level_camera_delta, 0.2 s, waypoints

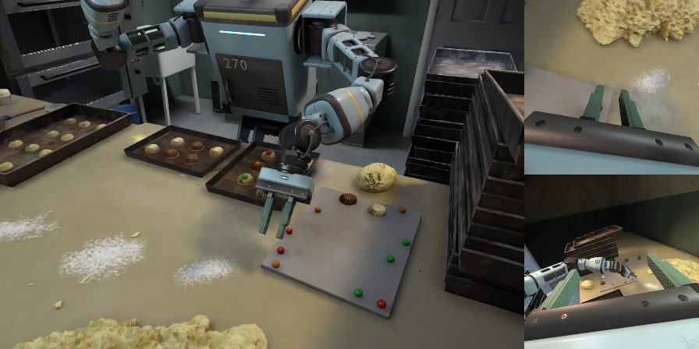R -282 33 1006, 74 7 -67, -67 -6 -74, 110. L 17 469 569, -30 67 -68, -91 1 41, 26. Base. Camera 546, 0 51 86, 100 1 0

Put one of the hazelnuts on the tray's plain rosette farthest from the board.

R499500501500500500500 L510510472499494500500 B501500500
